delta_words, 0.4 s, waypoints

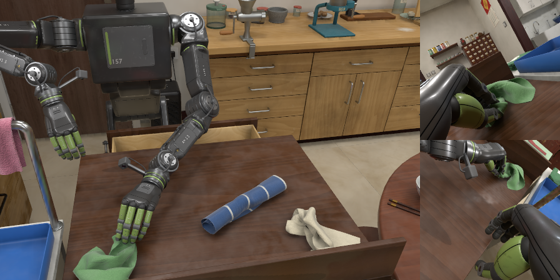R -368 610 894, 14 99 9, 45 1 -89, 44, tips 15 17 124, 21 76 125, 4 76 125, -13 77 121, -27 79 109. L -197 675 625, -28 70 -66, 10 71 70, 0, tips 15 -36 126, 21 -51 126, 3 -50 127, -13 -47 122, -27 -49 109. Base. Camera 1496, 1 54 84, 100 -1 0

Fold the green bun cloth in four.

R right 0 tipaway 0 open 1t500500500m500500500r500500500l500500500 L right 3 up 24 away 2 tipaway 3 ccw 1 close 1t501483495i499507498m501507497r500500500l500500500 B500500500
